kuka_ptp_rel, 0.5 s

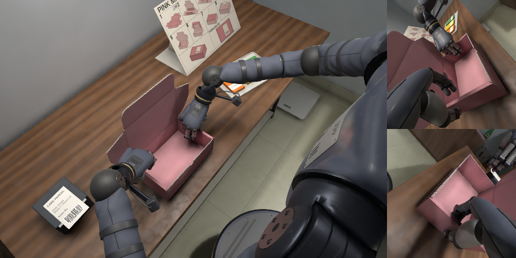R joints 38 29 -60 84 76 -59 -64, 484 -63 820, 12 0 -99, -12 99 -1, 4, tips 16 39 124, 24 59 124, 6 58 123, -10 44 56, -22 42 51. L joints 16 41 -25 107 69 -65 -56, 479 182 911, 23 -3 -97, -18 98 -8, 31, tips 14 -25 124, 23 -71 125, 6 -71 125, -10 -42 59, -22 -40 54. Torso joints 789. Base. Camera 136 355 1648, 36 -43 -83, -78 -63 -2

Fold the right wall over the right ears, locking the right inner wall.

R: PTP_REL {A1 0.03, A2 0.02, A3 -0.01, A4 0.10, A5 -0.05, A6 -0.03, A7 0.12}
R: GRIP(0.0)
L: PTP_REL {A1 -9.38, A2 3.62, A3 10.24, A4 11.61, A5 -3.04, A6 3.39, A7 23.30}
L: GRIP(36.4)
L: SET_index({index_x 0.0, index_y 1.3, index_z 0.2})
L: SET_middle({middle_x -0.1, middle_y 1.0, middle_z 0.3})
L: SET_ring({ring_x 0.1, ring_y 2.1, ring_z 3.3})
L: SET_little({little_x 0.3, little_y 0.9, little_z 4.1})
